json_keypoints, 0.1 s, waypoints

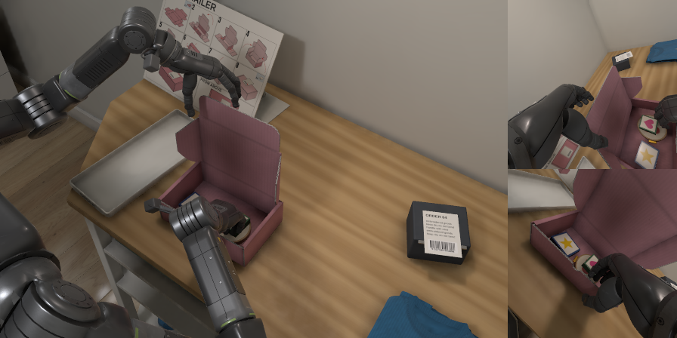R 414 -82 62, 0 1 -100, 94 35 0, 35, tips 15 22 124, 21 72 125, 4 71 126, -13 72 122, -27 74 109. L 550 50 276, 1 -22 -98, -80 59 -14, 81, tips 15 1 125, 21 -95 125, 4 -95 125, -12 -95 122, -28 -96 107. Base. Camera -38 -626 1047, 49 46 -74, 68 -73 -1
{"right": {"points": [414.4, -82.8, 182.3, 388.2, -91.8, 62.4, 439.5, -72.5, 62.3], "thumb": [15.0, 21.8, 124.4], "index": [21.4, 71.7, 125.2], "middle": [4.2, 71.4, 125.7], "ring": [-12.6, 71.8, 121.6], "little": [-27.1, 73.9, 109.3]}, "left": {"points": [548.9, 75.5, 393.5, 509.6, 79.3, 269.5, 589.9, 19.8, 283.2], "thumb": [15.4, 1.2, 124.8], "index": [21.3, -94.9, 125.5], "middle": [3.9, -94.6, 125.3], "ring": [-12.5, -95.1, 121.8], "little": [-28.1, -95.7, 106.7]}, "base": [0.0, 0.0, 0.000]}

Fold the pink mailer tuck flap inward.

{"right": {"points": [414.6, -82.8, 182.2, 395.9, -89.1, 62.2, 432.2, -75.4, 62.1], "thumb": [15.1, 29.3, 124.4], "index": [21.4, 64.7, 125.2], "middle": [4.2, 60.8, 125.7], "ring": [-12.6, 63.0, 121.6], "little": [-27.1, 65.7, 109.3]}, "left": {"points": [548.9, 75.6, 393.5, 509.5, 79.4, 269.5, 589.8, 19.9, 283.2], "thumb": [15.3, 0.9, 124.8], "index": [21.2, -95.1, 125.4], "middle": [3.9, -94.4, 125.3], "ring": [-12.5, -95.3, 121.7], "little": [-28.0, -95.5, 106.5]}, "base": [0.0, -0.1, -0.001]}
